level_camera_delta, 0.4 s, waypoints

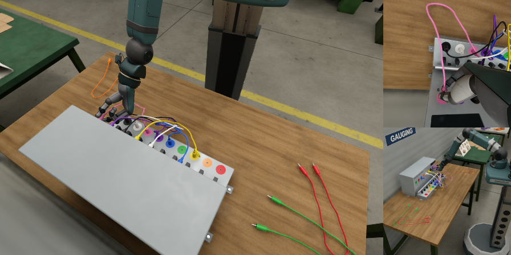R -287 466 348, -82 20 -53, 35 91 -20, 0, tips 15 35 125, 18 58 126, 6 43 73. Camera 1447, -1 83 55, 100 1 0

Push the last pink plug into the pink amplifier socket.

R499498498500500500499t505533484i505469483m500500496
